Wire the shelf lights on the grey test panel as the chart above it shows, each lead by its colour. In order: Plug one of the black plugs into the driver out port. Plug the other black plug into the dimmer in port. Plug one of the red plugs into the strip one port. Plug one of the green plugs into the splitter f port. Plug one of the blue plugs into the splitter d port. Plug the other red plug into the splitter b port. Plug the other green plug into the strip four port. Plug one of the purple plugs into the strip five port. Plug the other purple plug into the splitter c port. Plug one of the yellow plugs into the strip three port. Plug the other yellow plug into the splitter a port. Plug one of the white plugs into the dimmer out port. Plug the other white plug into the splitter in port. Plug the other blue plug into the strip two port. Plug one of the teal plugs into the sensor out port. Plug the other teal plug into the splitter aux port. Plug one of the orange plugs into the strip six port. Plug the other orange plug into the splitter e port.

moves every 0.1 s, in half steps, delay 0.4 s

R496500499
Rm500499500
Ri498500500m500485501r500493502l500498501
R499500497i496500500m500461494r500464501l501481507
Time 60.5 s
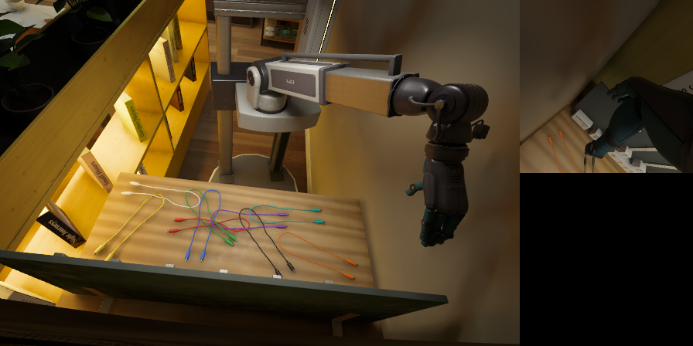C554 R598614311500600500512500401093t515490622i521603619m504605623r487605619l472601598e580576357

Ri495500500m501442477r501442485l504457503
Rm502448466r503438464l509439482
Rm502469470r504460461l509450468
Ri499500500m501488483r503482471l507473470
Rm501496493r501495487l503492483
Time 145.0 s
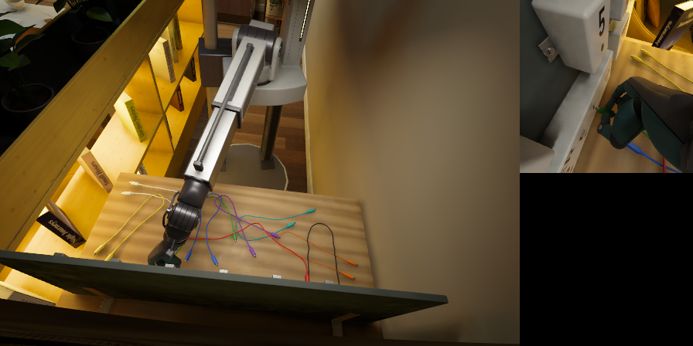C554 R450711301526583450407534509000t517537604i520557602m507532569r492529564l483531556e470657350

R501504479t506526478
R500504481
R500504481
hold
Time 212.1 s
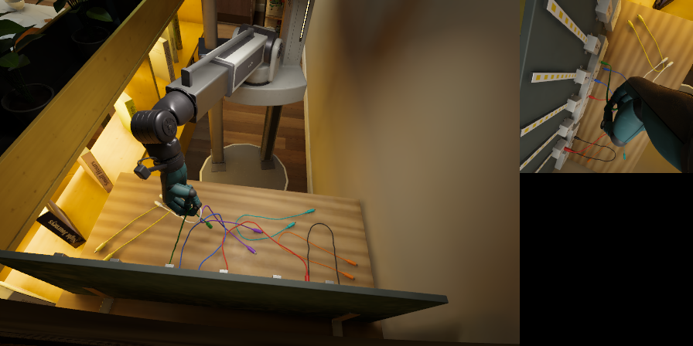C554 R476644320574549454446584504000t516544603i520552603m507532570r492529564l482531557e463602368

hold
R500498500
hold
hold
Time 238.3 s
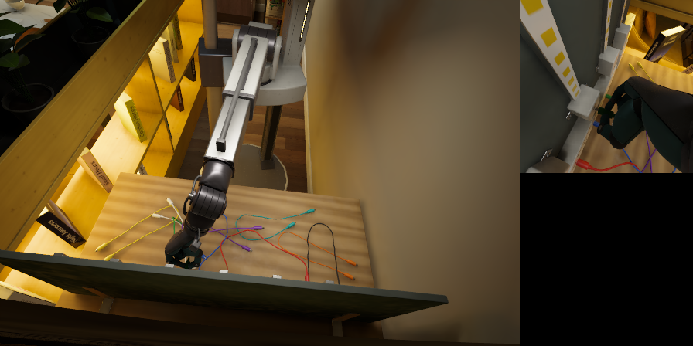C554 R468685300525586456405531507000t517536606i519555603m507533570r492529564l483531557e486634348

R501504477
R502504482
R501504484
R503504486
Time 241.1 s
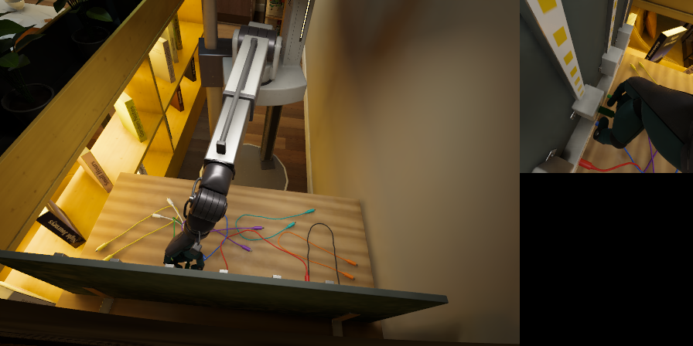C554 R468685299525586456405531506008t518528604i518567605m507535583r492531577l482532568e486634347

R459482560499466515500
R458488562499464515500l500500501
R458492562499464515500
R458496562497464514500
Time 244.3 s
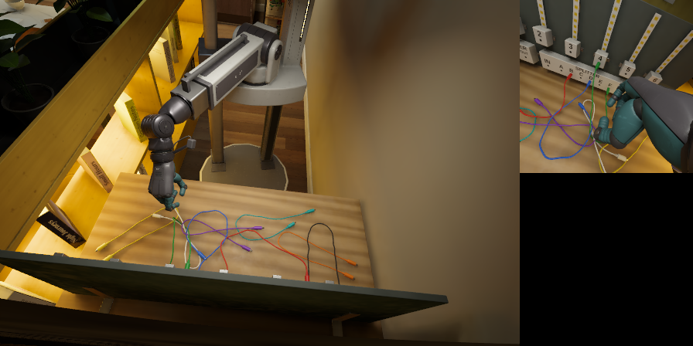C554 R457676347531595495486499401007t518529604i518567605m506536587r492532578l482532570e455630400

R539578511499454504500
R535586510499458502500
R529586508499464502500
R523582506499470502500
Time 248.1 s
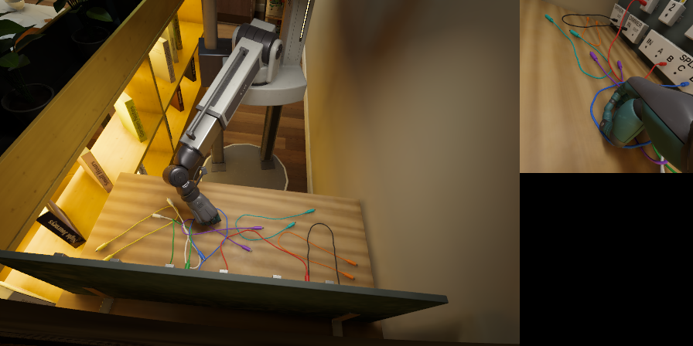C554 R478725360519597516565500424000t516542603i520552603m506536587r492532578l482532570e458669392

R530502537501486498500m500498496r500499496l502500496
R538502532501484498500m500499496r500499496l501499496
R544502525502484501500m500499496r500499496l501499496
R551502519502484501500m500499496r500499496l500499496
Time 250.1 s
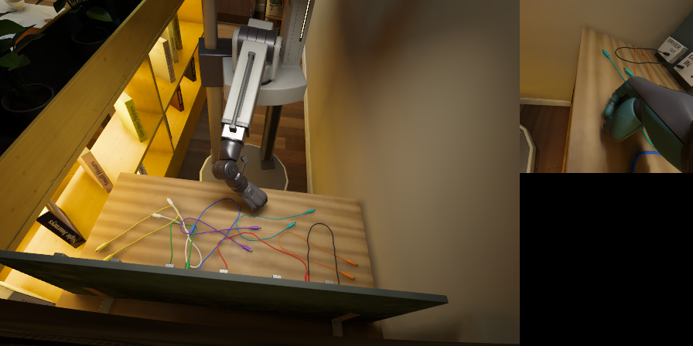C554 R520725378513597521585500447000t513549603i522541594m506533578r492530572l483531564e492668401

R499448497m500502509r500502505l500502506
R498466499m500502507r499501505l500502506
Rm500502505r499501504l500501505
hold
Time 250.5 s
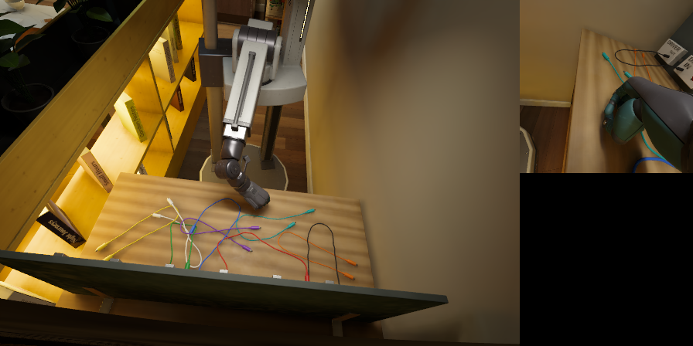C554 R522723378513597521585500447000t514546604i522543594m507533575r492529570l482530562e493666401

R501500498m500501503
hold
Rl500501501
hold
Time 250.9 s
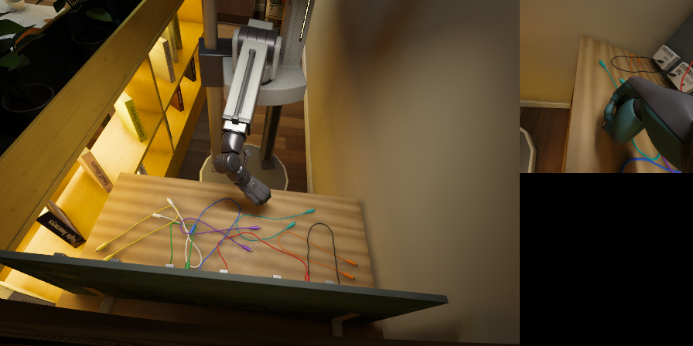C554 R521715378513597521585500447000t514545605i522544594m507535584r491531576l482532568e493660402

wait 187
Rt504498499i498511508
Rt504492500i497516510
Rt503487500i496521510
Rt504487498i496522510
Rt502491500
Rt501495500
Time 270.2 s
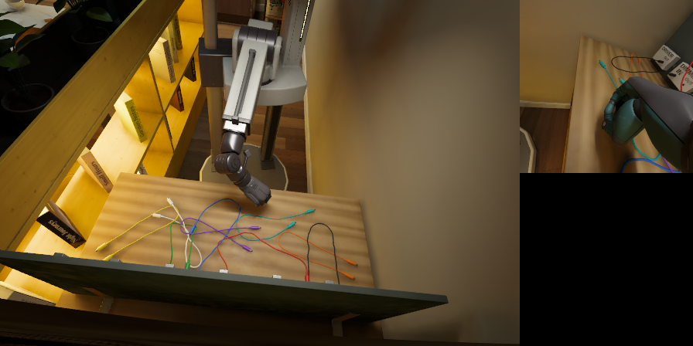C554 R522715378513597521585500447000t514544605i522544594m507536586r491531578l482532570e493660402

hold
Rt500499499
R497494497
R496486494
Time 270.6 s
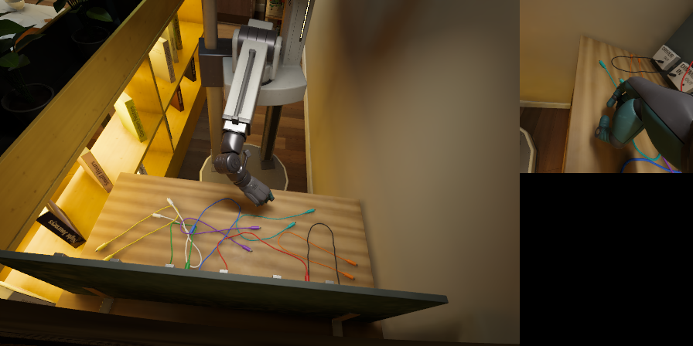C554 R522715378513597521585500447004t517531604i518566605m507536587r491531578l482532570e493660402

R491470490
R483452488500502500500
R472436484500504500500
R458426482500506500500
R447422482500508500500
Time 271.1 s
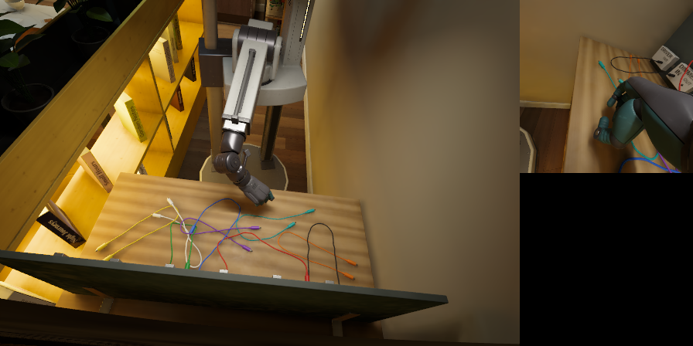C554 R521714377513597521585500447007t518529604i518567605m507536587r491531578l482532570e493659401

R440422484500510500500
R433428486499512502500
R422440486499514502500
R414470486499516502500
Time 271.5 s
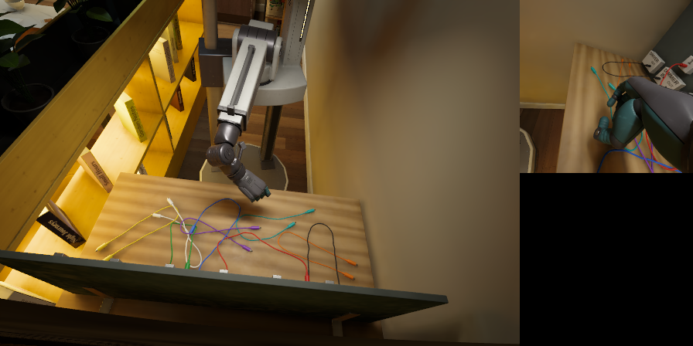C554 R515700374514597520583500445007t518529604i518567605m507536587r491531578l482532570e488648400

R408508484499518502500
R413540483499516502500
R421562484499512502500
R432572488499510504500
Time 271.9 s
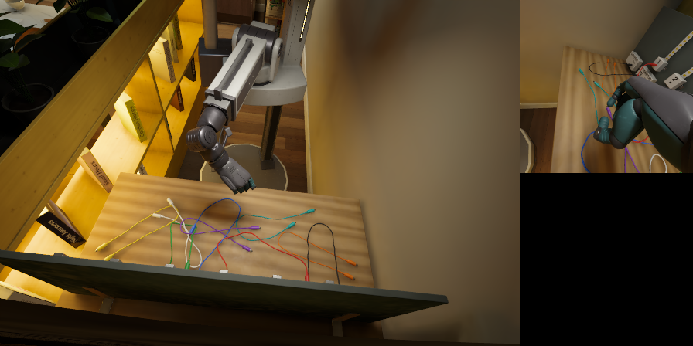C554 R500685371515597518578500437007t518529604i518567605m507536587r491531578l482532570e477635400

R442574489499510504500
R458570492499508502500
R474560495499504502500
R487544500499502502500
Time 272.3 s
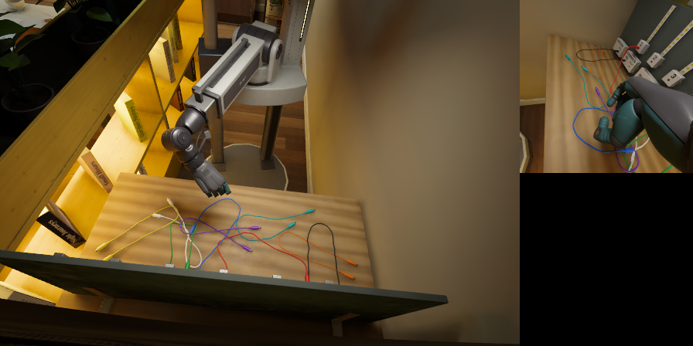C554 R484689369516597516571499429007t517529604i518567605m507536587r491531578l482532570e462641400

R497528501
R500514500
hold
hold
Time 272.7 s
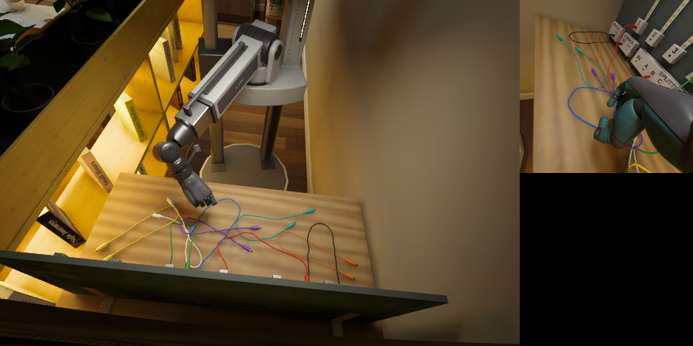C554 R472706367516598514566500425007t517529604i518567605m507536587r491531578l482532570e455653399

R504504499
R513518506
R520534515
R518544515
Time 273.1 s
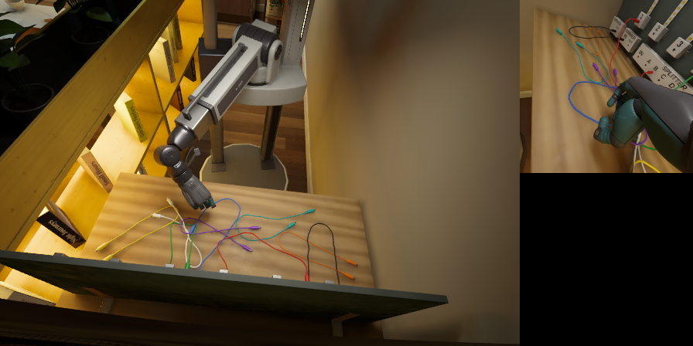C554 R471710367516598514566500425007t517529604i518567605m507536587r491531578l482532570e454656400

R514546509
R508542503
R502534501
R500526500
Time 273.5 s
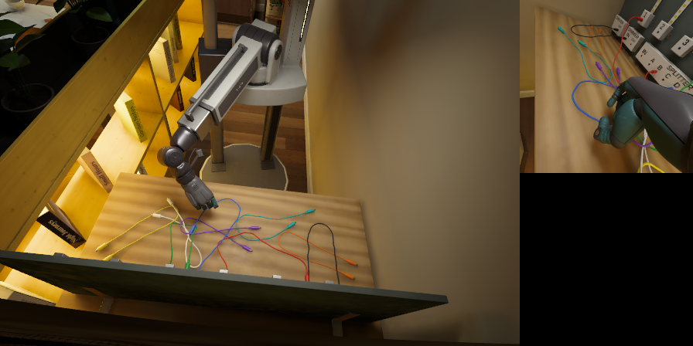C554 R474714369516598514566500425007t517529604i518567605m507536587r491531578l482532570e457659401

R501518498
hold
Rt500500501
Ri500500502
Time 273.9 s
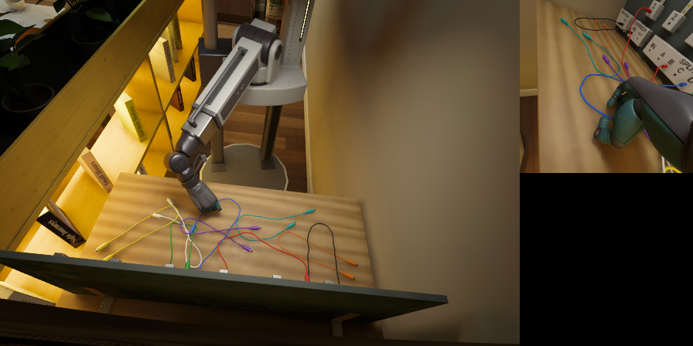C554 R476723370516598514566500425007t517529604i518567605m507536587r491531578l482532570e458667402

hold
Rt500501501
Rt500505500i500497500
R500508500i500496500
hold
Ri500496500
Ri500496500
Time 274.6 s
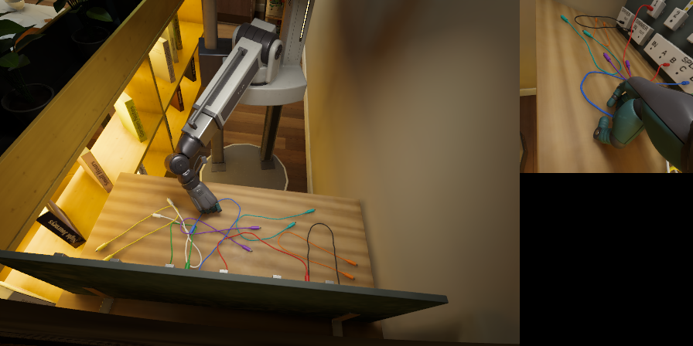C554 R476725370516598514566500425007t518529604i518566604m507536587r491531578l482532570e458668402

Rt499502501
Rt499503501i500496500
Rt499503502i500496500
Rt500503502i501496500
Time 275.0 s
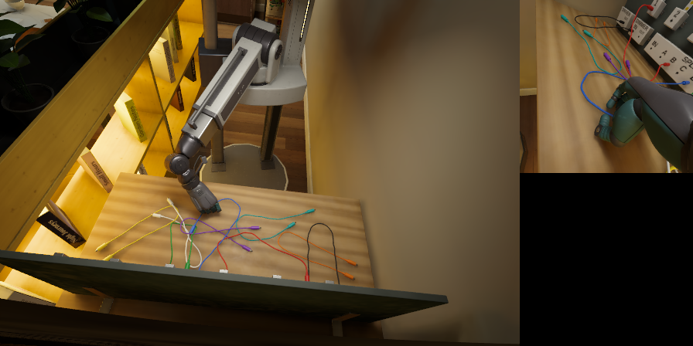C554 R476725370516598514566500425001t518533603i518562604m507536587r491531578l482532570e458668402

Rt500503501i501496499
Rt500504501i501497499
Ri500497499
R504506499t499503502i500496499
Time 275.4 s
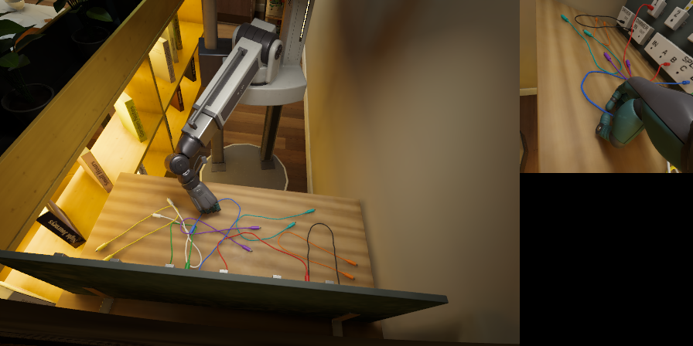C554 R476725371516598514566500425000t518535603i519557603m507536587r491531578l482532570e458668402

R510504501500498500500t499503502i500496499
R521504505500496500500
R530506510500494500500t501503501
R539506515500492500500t501503501
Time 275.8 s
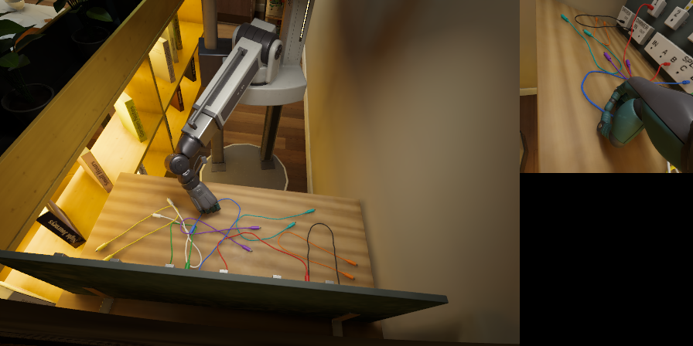C554 R476725371516598514566500425000t518539602i520553603m507536587r491531578l482532570e458668402

R547506518500490500500t501499500i501498498
R553506518501488498500t501502499i501496497m500500498r500500498l501500499
R558506515501486498500t501504498i501493495m500498496r500499496l502499496
R562504510500486500500t501505498i501493495m500498496
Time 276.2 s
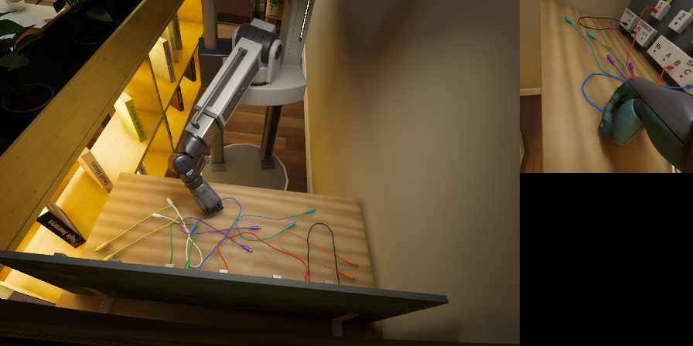C554 R479725372515598514568500426000t517541603i520552603m507536587r491531578l482532570e461668403

R564504505500486500500m500498496r500499496l502499496
R565504503501486498500m500498496r500499496l502500496
R563504502501488498500t501506498m500498496r500499496l501499496
R559504501501488498500m500499496r500499496l501499496
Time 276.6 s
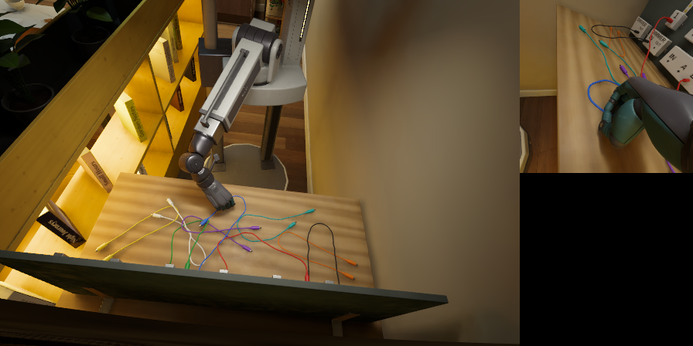C554 R490725375514598515574500433000t518540602i521552602m507536585r491531577l482532569e469668405

R552504501500490500500m500499496r500499496l500499496
R544504500500492500500m500499496r500499496
R535504501501492498500m500499496r500499496
R525504500501494498500m500499496r500500496l501501498
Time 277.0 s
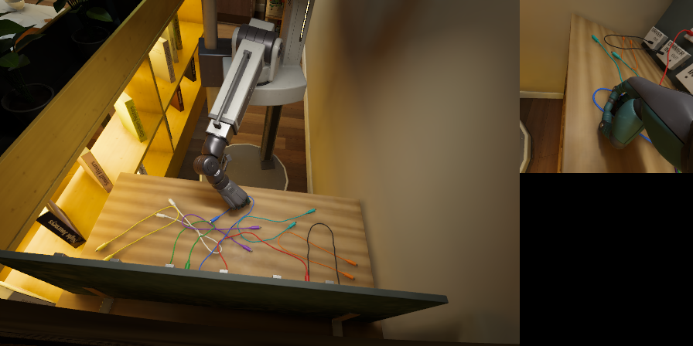C554 R503725377512598517580500440000t517540602i521551602m507533580r491530573l484531563e480667404

R517504499m500500497r500500496
Rm500500498r500500496l500501499
Rm500501498
Rm500501498r500500497
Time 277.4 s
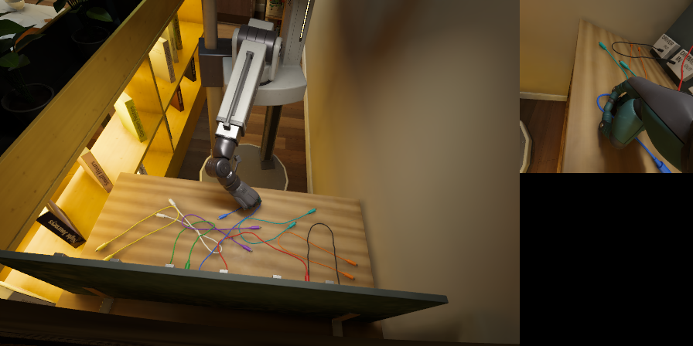C554 R513725377511598517584500446000t517540602i521551602m507532575r492529568l483530559e487667402

hold
hold
Rt501502500i500498498m500501503r500501502l501500503
Rt500495502i498507501m500502510r500500503l500501507
Rt499490502i497514503m500502511r500501509l499501512
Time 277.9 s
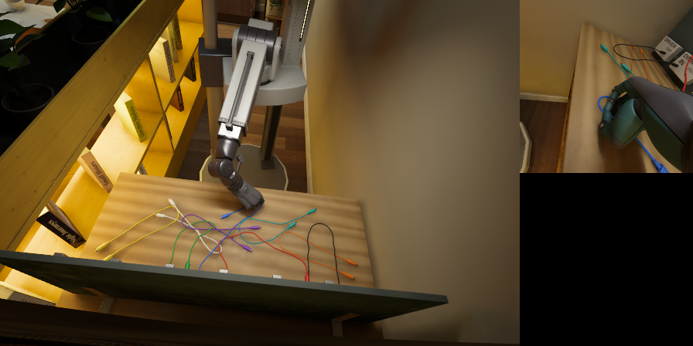C554 R515725377511598518585500447000t517540602i521551602m507532570r492528565l483531556e489667402

Rt500490502i497516503m500503509r500501506
Rt500487504m499503508r500501505l500501507
Rt501489503i498510502m500501503r500501503l500501504
Rm500501503r499501503
R501504498t500493502i498506503m500500502r499501503
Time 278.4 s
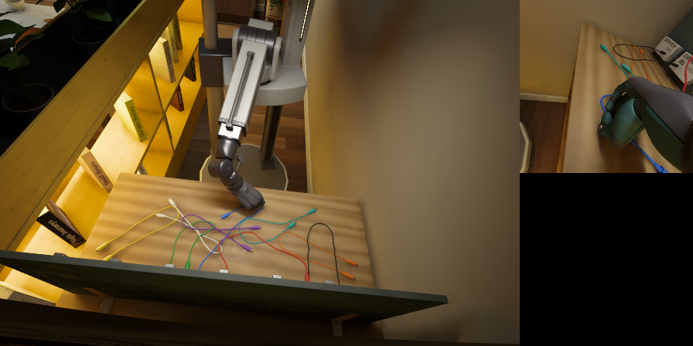C554 R515725377511598518585500447000t517536602i519559603m507534580r492529572l482531564e489667402

R499496497t500498501i499502502
R497484495t500503500i500498500m500499500r500500499l501500500
R496460488503504499500t500507498i501493498m500498496r500499496l502499496
R494436481503510499500t500508498i501492497
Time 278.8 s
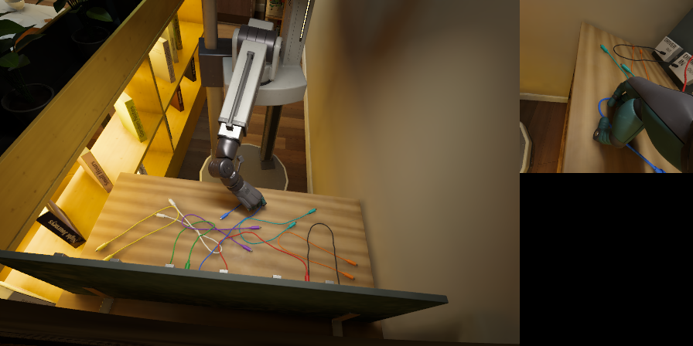C554 R515725377511598518585500447009t518527603i518567604m507536585r492531577l481532569e489667402

R492416474503518497500t500500501i500501501m500501501r500501501l500500502
R490404467506526494500t500498501r500501503l500501502
R489400465509530492500
R487402462509534492500l500501502
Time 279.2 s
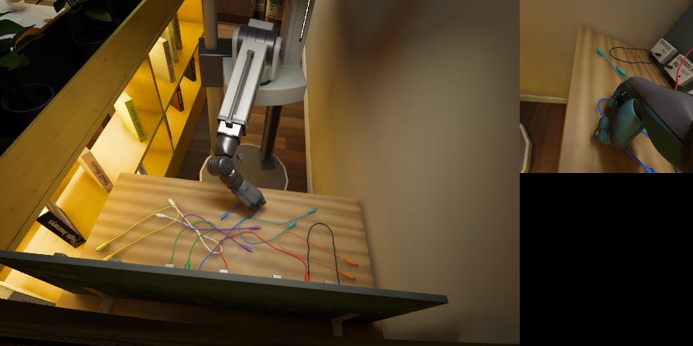C554 R514718375512598518583500445005t518530603i518564604m507535584r491531576l482532568e488664402

R489406458507540492500
R488416454508546490500
R485452451506550487500
R484494448507554485500
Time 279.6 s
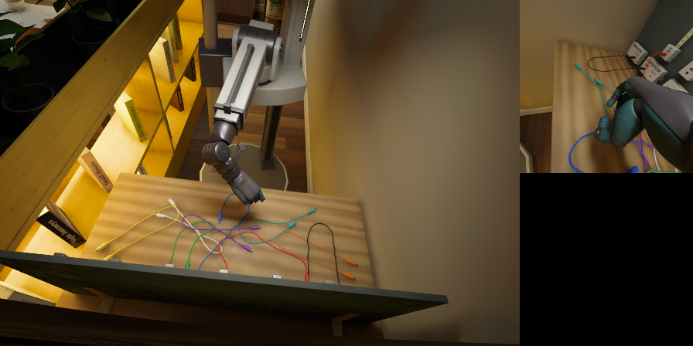C554 R512697369519596520571500430007t518529604i518567605m507536586r491531578l482532569e486648400

R485540451504552487500
R487576458504546489500
R491590465501538490500
R497590472500532494500
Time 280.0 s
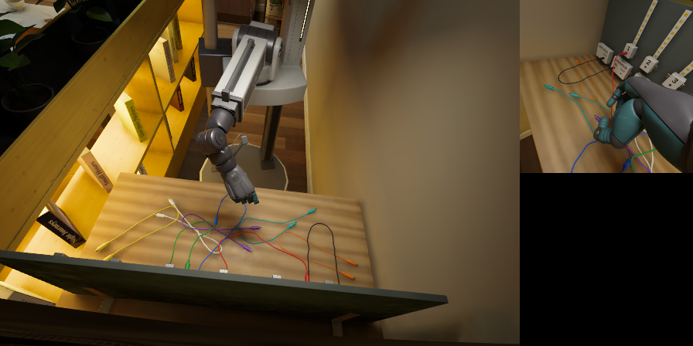C554 R510683359533593516542500409007t518529604i518567605m507536586r491531578l482532570e485636399

R503578480499524496500
R508562488499516497500
R508542494500508500500
R507526498
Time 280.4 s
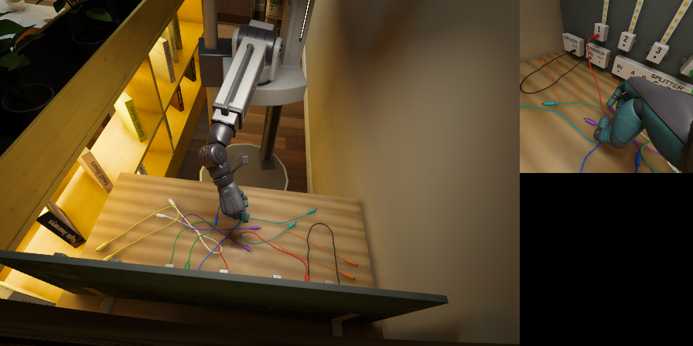C554 R508699350545589506512500401008t518529604i518567605m507536586r491531578l482532570e484648398

hold
R501504498
hold
R501500498
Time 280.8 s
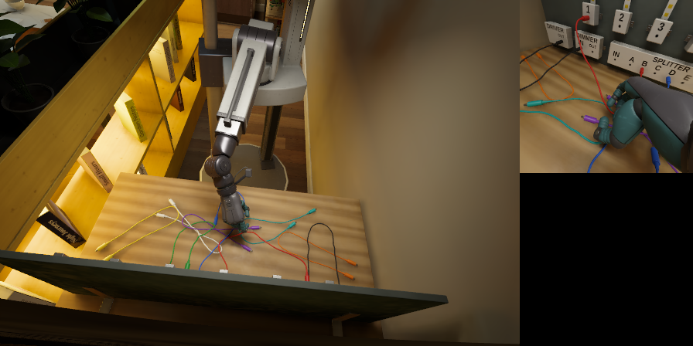C554 R510710348547588501502500400008t518529604i518567605m507536586r491531578l482532570e487660398

R503502499
R512516496500494500500
R521530494500486500500
R525540496500488500500
R524544498500492500500
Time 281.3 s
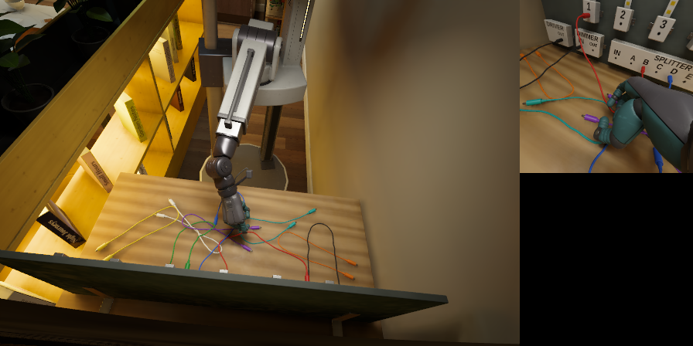C554 R510711348547588501502500400008t518529604i518567605m507536586r491531578l482532570e488661398

R520536498
R515530501
R508524501
R503518499
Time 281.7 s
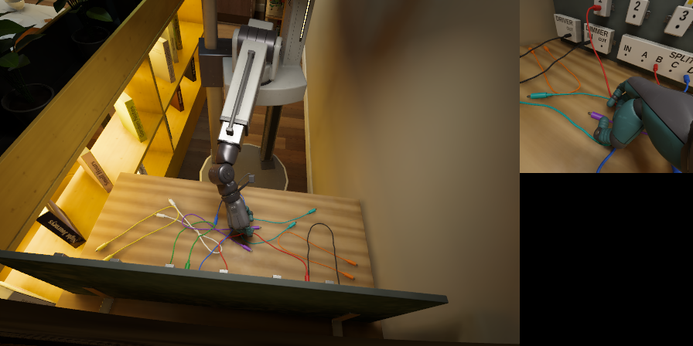C554 R515718347547588504509500400008t518529604i518567605m507536586r491531578l482532570e489666395

hold
hold
Rr500500499
hold
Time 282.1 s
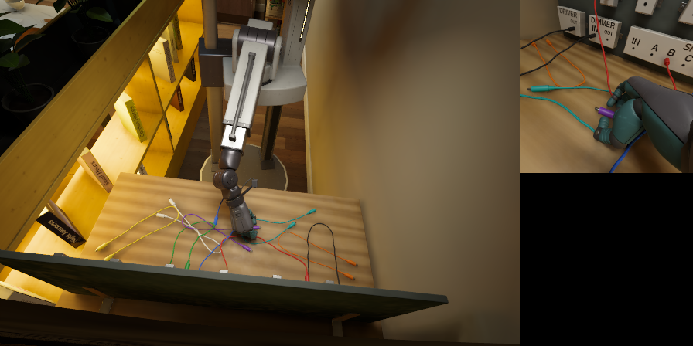C554 R517724347547588505511500401007t517529604i518567605m507536586r491531579l482532570e492672395

Rt500501500i500499500
Rt500505500i500495499
hold
R501506498501500498500
R501506498i500496500
Rt499499500i500496500
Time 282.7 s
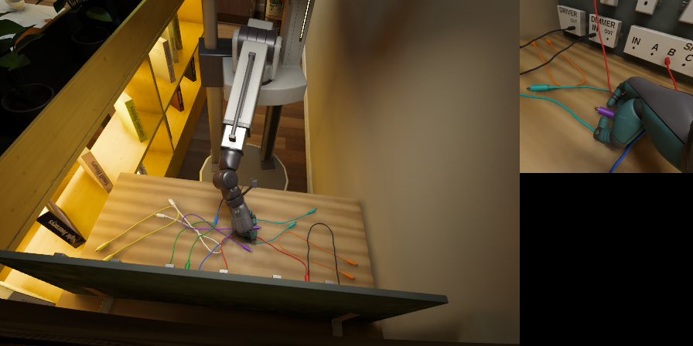C554 R517724347546589505511500401007t518529604i518566605m507536586r491531578l482532570e492672394

Ri501496500
Ri501495499
Rt499499500i501495499
Ri500495498
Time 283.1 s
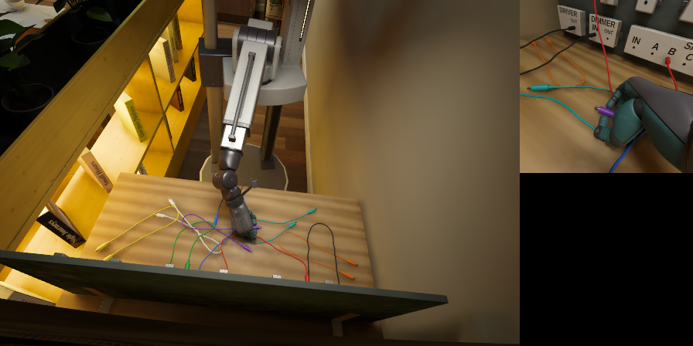C554 R517725347547588505511500401002t519531604i519561604m507536586r491532578l482532570e492672394

Rt499503499i500498498
Rt500509497i502493495m500499497r500499497l501499498
Rt501516493i503488491m500498496r500499496l501499496
Rt501517492i503486490m500498496l502499496
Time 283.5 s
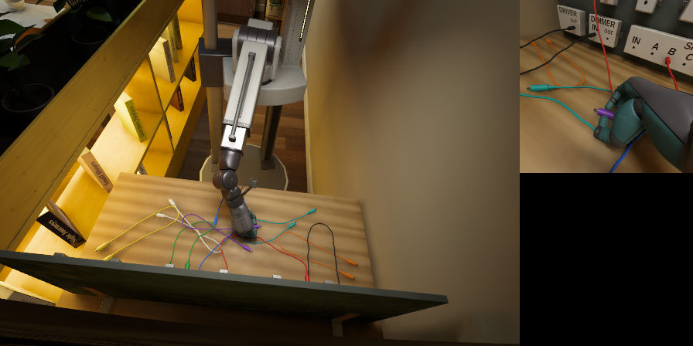C554 R517725347547588505511500401001t518530604i520555604m507536586r491531578l482532570e492672394

R501504498t501516490i502485489m500498496r500499496l502500496
R499496497t500516490m500498496r500499496l502500496
R499484497m500499496r500499496l501499496
R495464496500504500500t501516489m500499496r500499496l501499496
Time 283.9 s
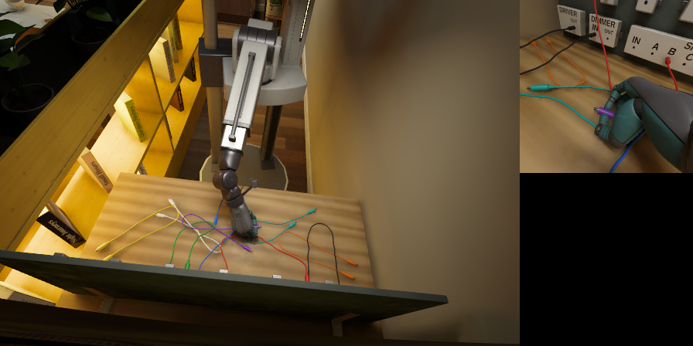C554 R517725347547588505511500401000t519534604i521555602m507535583r491531576l482531567e492672394

R489444494502508501500t501516489i504484488m500499496r500499496l500499496
R478428490502512501500m500499496r500499496
R471420486503518499500m500499496r500499496l500500498
R465418484504524499500m500499496r500499496l500501498
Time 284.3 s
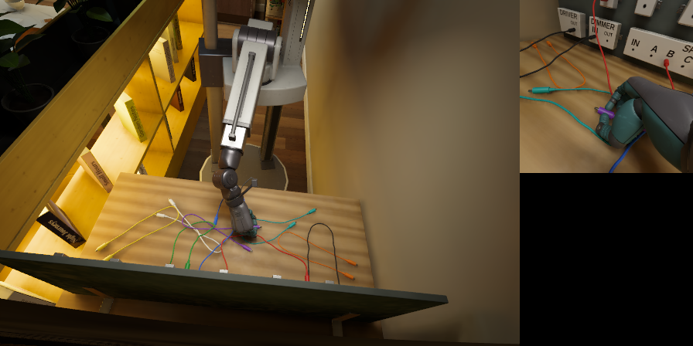C554 R517722347547588505510500401000t519535605i519555603m507533579r491530572l484531562e492671394

R460420482504528499500
R455422478504530499500m500500497r500500496
R453424478504532499500
R449430476506534500500
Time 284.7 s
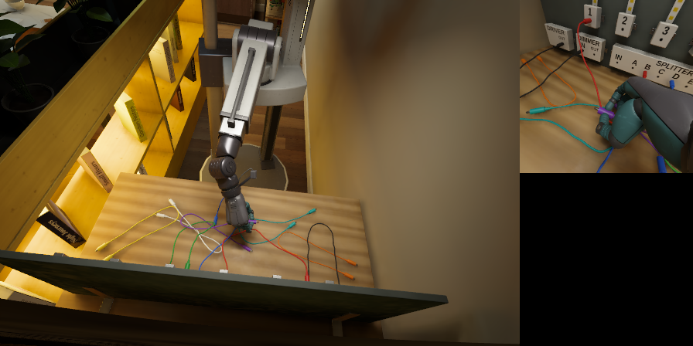C554 R512706345547588501499502400000t519535605i519555603m507532574r492529568l483530559e490658396

R445436475507536498500
R442444472505540497500
R439452473507542498500
R436460472507544498500
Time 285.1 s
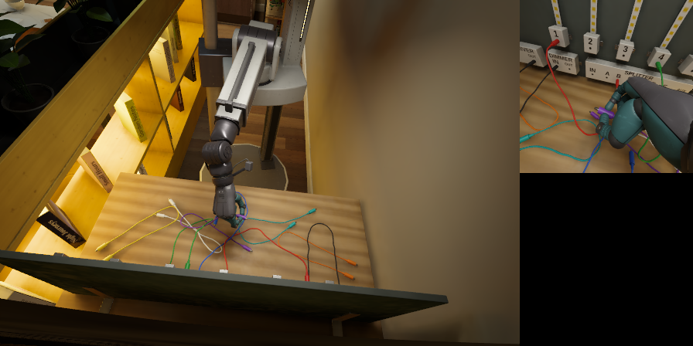C554 R503690341547588495479505402000t519535605i519555603m507532571r492528565l483531557e488643396

R432470469506546496500
R433480467506546496500
R433488467508546496500
R431496468506548494500
